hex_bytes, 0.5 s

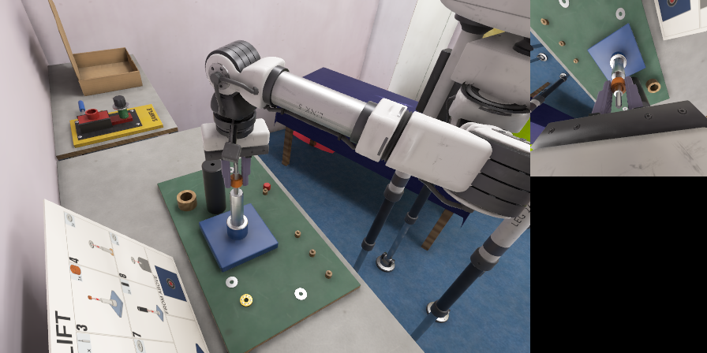R -39 406 440, -1 100 1, -97 0 -24, 23. Base. Camera 606, 3 67 74, 100 -4 0

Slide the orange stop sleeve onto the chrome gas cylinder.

808800903800800800FFB800800800
